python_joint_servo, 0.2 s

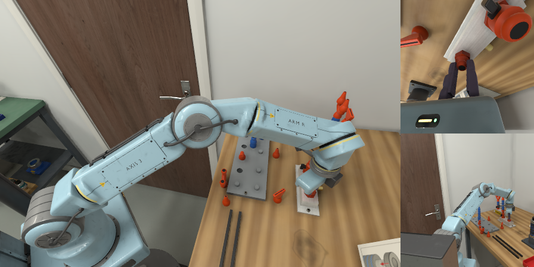R joints 14 63 -28 55 -131 -80 -103, 672 -296 69, -1 -1 -100, 100 -6 -1, 18. Torso joints 584. Camera 263 -406 633, 35 64 -69, 81 -57 -12
arm.servo_j([0.249, 1.092, -0.493, 0.965, -2.286, -1.397, -1.790])
arm.gripper.move(0.018)
torso.move(0.584)

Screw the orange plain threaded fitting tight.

arm.servo_j([0.241, 1.099, -0.530, 0.968, -2.247, -1.400, -1.351])
arm.gripper.move(0.000)
torso.move(0.585)
